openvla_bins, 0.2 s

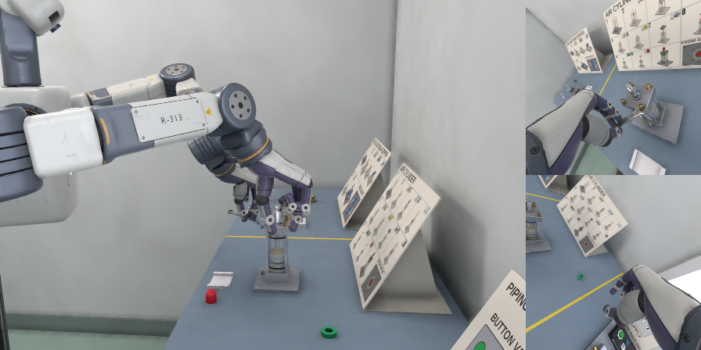R 34 84 797, 1 98 20, 91 -9 41, 12, tips 15 28 124, 16 66 126, 7 44 74, -10 40 66, -22 39 60. L -37 102 1214, 4 97 23, -71 19 -68, 6, tips 15 -34 125, 25 -56 126, 7 -54 125, -10 -43 56, -22 -42 51. Base. Camera 517, -1 -98 -20

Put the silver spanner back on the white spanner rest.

128 128 128 128 128 128 32 128 128 128 128 128 128 128 128 128 128 128 128 128 128 128 131 127 131 127 142 131 0 128 128 128 128 128 128 128 128 128 128 128 128 128 128 128 128 128 128
